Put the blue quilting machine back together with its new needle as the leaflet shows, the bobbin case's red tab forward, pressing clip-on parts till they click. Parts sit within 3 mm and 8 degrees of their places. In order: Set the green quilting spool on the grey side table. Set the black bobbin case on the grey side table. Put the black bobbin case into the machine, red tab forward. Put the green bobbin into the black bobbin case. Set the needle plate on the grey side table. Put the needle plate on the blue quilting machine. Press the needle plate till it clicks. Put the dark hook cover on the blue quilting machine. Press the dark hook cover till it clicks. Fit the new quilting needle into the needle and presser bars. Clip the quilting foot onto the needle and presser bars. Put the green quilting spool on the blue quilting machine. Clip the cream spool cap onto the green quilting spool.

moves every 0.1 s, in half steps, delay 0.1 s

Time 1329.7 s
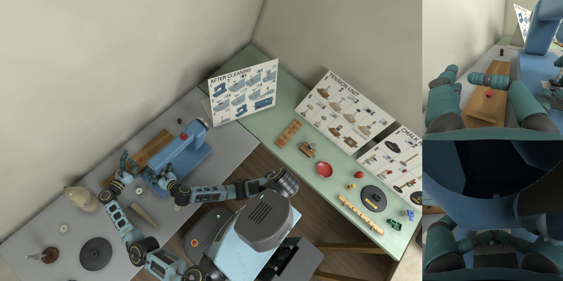C566 R472800332441549564573497569052t519455631i519524610m481515610r481491609e578792307 L447799345546513588589500454025t519475604i519434631m481434631r481591616e470767242

Rt500515483
Rt500513486
Rt500510491
Rt500504497i500499499r500501499
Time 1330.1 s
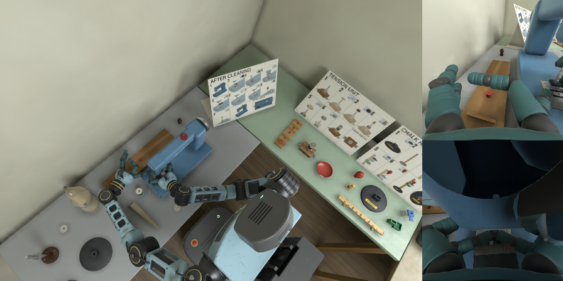C566 R472800332441549564573497569035t519472613i519523610m481515610r481491609e578792307 L447799345546513588589500454025t519475604i519434631m481434631r481591616e470767242

Rt500505498m500508499r500490500
Rt500504498m500510498r500484499
Rt500503498m500510499r500482499
R504498498m500505499r500492499
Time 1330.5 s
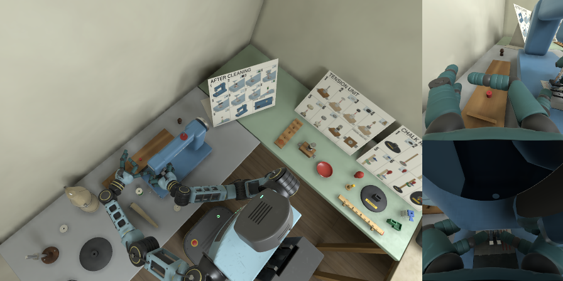C566 R472800332441549564573497569028t519478610i519522609m481521609r481481609e578792307 L447799345546513588589500454025t519475604i519434631m481434631r481591616e470767242

Rm500500501r500499500
Rm500498500
hold
Rm500499500r500501500
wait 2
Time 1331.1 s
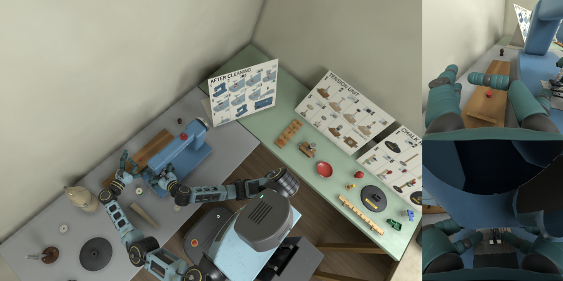C566 R472800332441549564573497569028t519478609i519522609m481522609r481477609e578792307 L447799345546513588589500454025t519475604i519434631m481434631r481591616e470767242

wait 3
R507498495
R514496488
R522494480
R531492475500498500500
R546488464500494504500
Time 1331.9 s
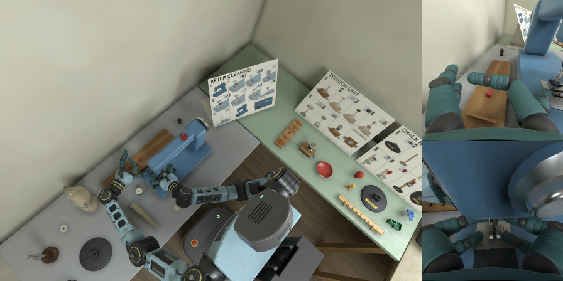C566 R474799330441549564572497569028t519478609i519522609m481522609r481477609e580793306 L447799345546513588589500453025t519475604i519434631m481434631r481591616e470767242

R557486460499490507500
R548490465
hold
hold
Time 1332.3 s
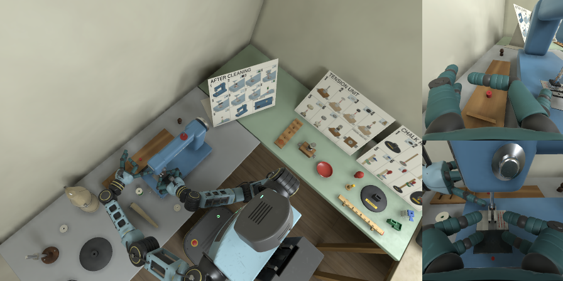C566 R481798325437547561569500572028t519478609i519522609m481522609r481477609e587795305 L447799345546513588589500453025t519475604i519434631m481434631r481591616e470767242

hold
R502498499
hold
hold
hold
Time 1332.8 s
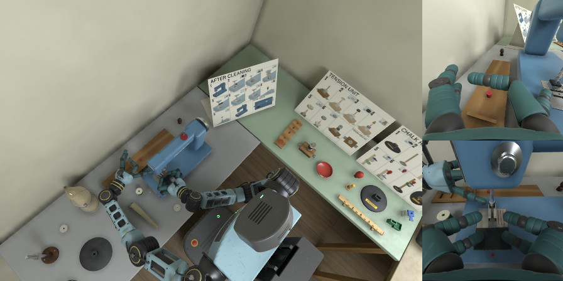C566 R482798324436547561569500572028t519478609i519522609m481522609r481477609e588795305 L447799345546513588589500454025t519475604i519434631m481434631r481591616e470767242

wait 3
Lt500502503r500499500
Lt500516516r500494504
Lt500550531r500485510
Lt500577526r500479513
Lt500568513r500480511
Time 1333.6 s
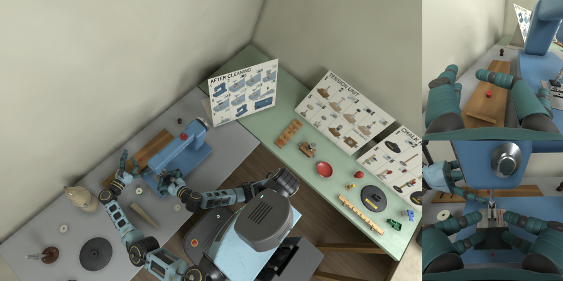C566 R482798324437547561569500572028t519478609i519522609m481522609r481477609e588795305 L447799345546513588589500454053t519503628i519434631m481434631r481583622e470767242

Lt500548497
hold
hold
hold
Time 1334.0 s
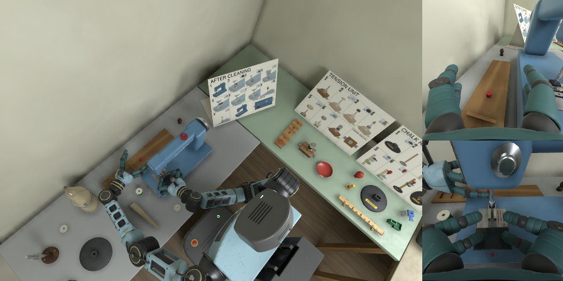C566 R482798324437547561569500572028t519478609i519522609m481522609r481477609e588795305 L447799345546513588589500454112t519563632i519434631m481434631r481567630e470767242

R511500480498490501500t500497500i500503500m500502500r500498500e513502510 L501484493497498503500t500490500i500510500m500511500r500488501e487498473
R523502456497480497500 L500474483491494506500t500488500i500512500m500512500r500487501
R533508428496468495500 L497472460484484509500t500489500m500511500r500488500
R539516411495462493500 L497478441476478510500t500490499i500510499m500510499r500490499
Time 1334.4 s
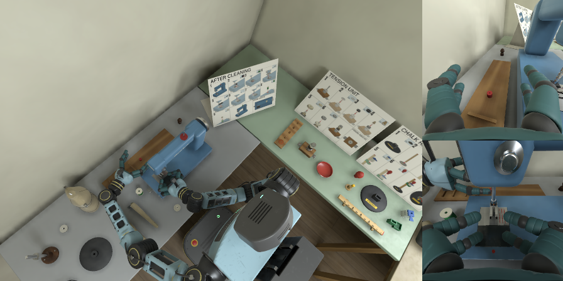C566 R483798322434548558566500575031t519476609i519524609m481523609r481476609e590796306 L446798344545515588589500454100t519557632i519441632m481441632r481558632e468767239

R542528401494456491500 L501486424470472512500t500489499i500510499m500511499r500490499
R540538397494454490500 L507490415468470511500t500489500i500510500m500511500r500489500
R537548405494454490500 L515494414468470511500t500488500i500511500m500512500r500488500
R534552413494456491500 L519496414467470509500t500488500i500512500m500512500r500488500
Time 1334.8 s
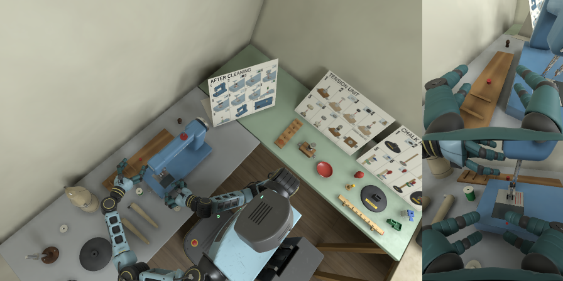C566 R489802304425553539546500589033t519475609i519525609m481524609r481475609e601797307 L445796332528534590595500470073t519543631i519454631m481455631r481545631e462763212

R529550428497462493500 L524500417466470507500t500488500i500511500m500512500r500489500
R524544443498468494500 L528504420465470505500t500495500i500512500m500511500r500490500
R515530464 L530512425467470503500t500496500i500505500m500505500r500495500
L529520434470472501500i500505500m500504500r500496500e493440457
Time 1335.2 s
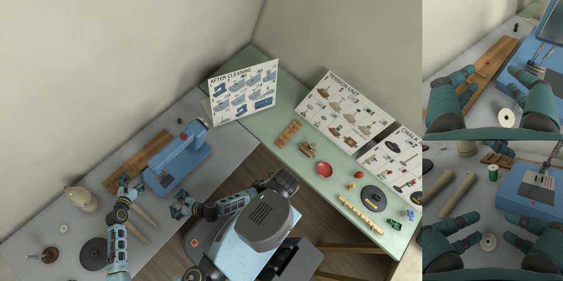C566 R493810294421556524529500596033t519475609i519525609m481524609r481475609e605797309 L448797320513549586599501485050t519531631i519465631m481466631r481534631e459753201

R504506494499496498500 L526526446474476500500t500496499i500505499m500505499r500495499
L520528459478480500500t500490498i500514497m500514497r500486497
L514520475485486500500t500500501i500501500m500501500r500499500
Lt500503501
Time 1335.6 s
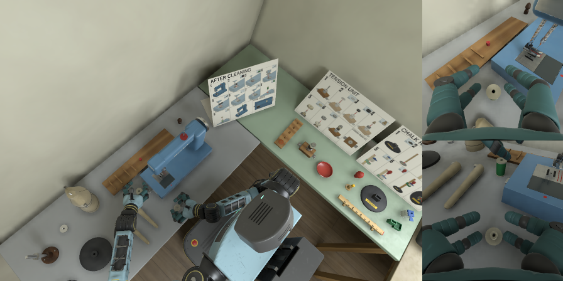C566 R494812291420557520524500597033t519475609i519525609m481524609r481475609e606797310 L451801310500563578600500500034t519525630i519475630m481476630r481525630e458745194

Lt500505501
hold
Lm500498500
hold
hold
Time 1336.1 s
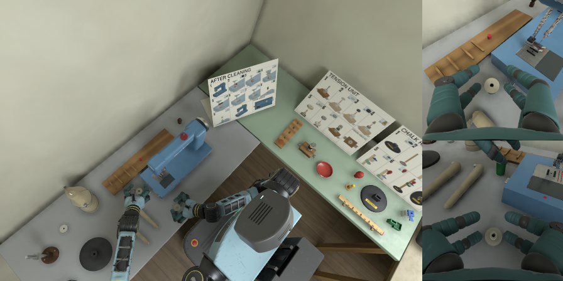C566 R494812291420557520524500597033t519475609i519525609m481524609r481475609e606797310 L452802309498564576600500502043t519529631i519471631m481470631r481529631e458745194

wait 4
L503508501
L502518506
L501526508
L501528508
L500526504
